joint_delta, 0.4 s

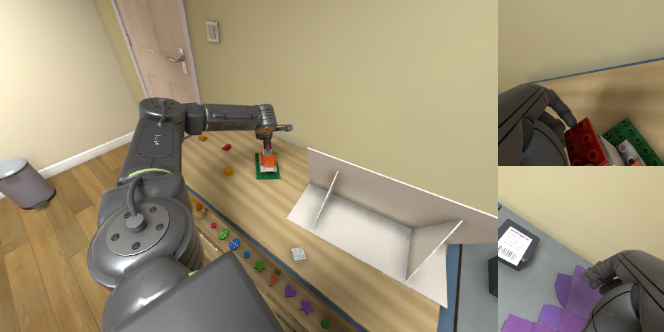R joints -11 123 19 108 103 -53 32, 503 -349 337, 0 0 -100, 100 0 0, 81, tips 13 -10 103, 18 89 104, 3 90 105, -11 90 102, -24 88 86. L joints 90 77 -103 87 53 -60 82, 532 552 103, 8 -4 -100, -56 -83 -1, 26, tips 13 -14 91, 13 -68 91, 5 -38 53, -9 -36 47, -18 -35 43. Torso joints 675. Base. Head 55 42. Camera 101 69 572, 43 61 -67, 82 -58 0

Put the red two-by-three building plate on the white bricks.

R501500500501500500500500 L495496501502494492525485t501488496i502512496m500500501r500500500l500500500 B500500500
